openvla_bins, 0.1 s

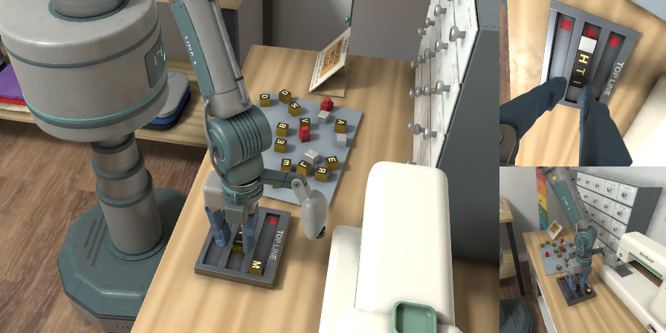R -8 133 962, 3 72 69, 97 15 -20, 28. Camera 1581, -2 -71 -70

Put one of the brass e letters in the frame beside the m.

130 121 129 128 135 135 80
